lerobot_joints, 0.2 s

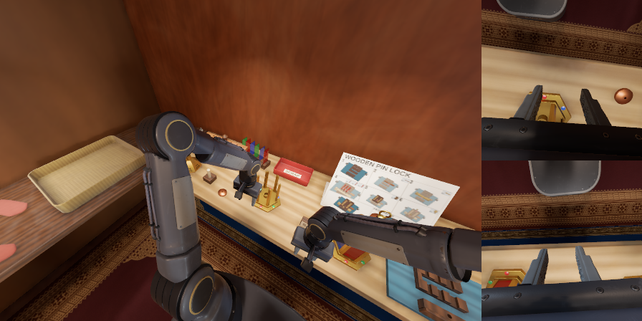R joints -17 32 18 122 -39 45 65, 330 -49 154, 0 0 -100, 0 100 0, 40. L joints 3 28 4 109 -30 48 22, 430 227 154, 0 0 -100, 0 100 0, 55. Torso joints 578. Base. Head 29 42. Camera 44 40 780, 65 36 -67, 49 -87 0
{"right_j1.pos": -16.5, "right_j2.pos": 32.4, "right_j3.pos": 18.2, "right_j4.pos": 122.1, "right_j5.pos": -38.5, "right_j6.pos": 45.3, "right_j7.pos": 64.8, "right_grip.pos": 36, "left_j1.pos": 3.1, "left_j2.pos": 27.7, "left_j3.pos": 3.9, "left_j4.pos": 109.2, "left_j5.pos": -30.5, "left_j6.pos": 47.7, "left_j7.pos": 22.1, "left_grip.pos": 50, "t1.pos": 578.5, "forward.pos": 0.0, "left.pos": 0.0, "turn_left.pos": 0.0, "pan.pos": 29.3, "tilt.pos": 42.1}

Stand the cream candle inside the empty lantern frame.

{"right_j1.pos": -16.6, "right_j2.pos": 32.4, "right_j3.pos": 18.2, "right_j4.pos": 122.1, "right_j5.pos": -38.5, "right_j6.pos": 45.4, "right_j7.pos": 64.8, "right_grip.pos": 36, "left_j1.pos": 3.2, "left_j2.pos": 27.7, "left_j3.pos": 3.9, "left_j4.pos": 109.2, "left_j5.pos": -30.4, "left_j6.pos": 47.7, "left_j7.pos": 22.0, "left_grip.pos": 50, "t1.pos": 578.5, "forward.pos": 31.4, "left.pos": 37.5, "turn_left.pos": 2.6, "pan.pos": 29.3, "tilt.pos": 42.1}
